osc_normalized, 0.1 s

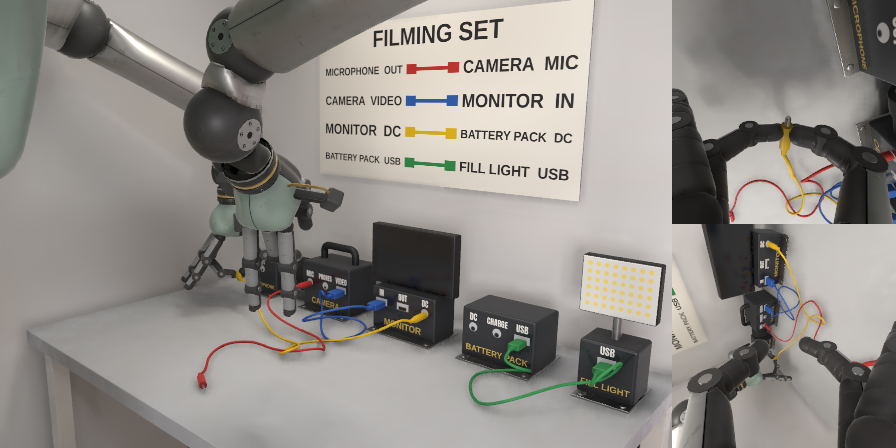R 452 120 221, 61 45 -65, -54 -35 -76, 29, tips 0 -24 145, 23 101 131, 0 23 147, -23 102 129. L 527 497 62, 1 0 -100, 97 -26 1, 4, tips 0 14 128, 23 -93 137, 0 -8 129, -23 -91 138. Base. Camera 65 -567 395, 53 82 -20, 84 -54 0

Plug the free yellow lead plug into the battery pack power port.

[0.000, 0.000, 0.000, 0.000, 0.000, 0.000, 0.54, 0.000, 0.000, 0.000, 0.000, 0.000, 0.000, 0.000, 0.000, 0.000, 0.000, 0.000, 0.000, -0.004, -0.120, 0.048, -0.019, 0.034, 0.011, 1.00, 0.000, 0.000, 0.000, 0.000, 0.000, 0.000, 0.000, 0.000, 0.000, 0.000, 0.007, 0.007, 0.000, 0.000, 0.000]
